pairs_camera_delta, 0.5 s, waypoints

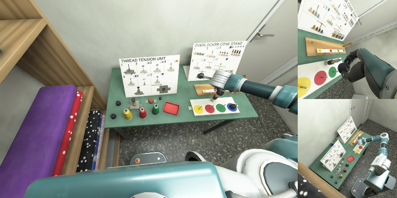R 446 -53 662, 34 58 74, 66 -71 26, 29, tips 16 24 124, 24 67 126, 6 68 125, -10 43 56, -22 42 51. Base. Head -5 60. Camera 759, 0 -50 -87

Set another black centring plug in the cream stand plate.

position x=+92 y=+57 z=+47 rotation rx=+0.6 ry=+4.8 rz=+8.5 grip=-15 thumb thumb_x=+1 thumb_y=+12 thumb_z=-3 index index_x=-1 index_y=-6 index_z=-2 middle middle_x=+0 middle_y=-6 middle_z=-2 ring ring_x=+0 ring_y=-1 ring_z=+0 little little_x=+1 little_y=+0 little_z=+0 | base forward=+0 left=+0 turn_left=+0.0 | head pan=+0.1 tilt=-0.1
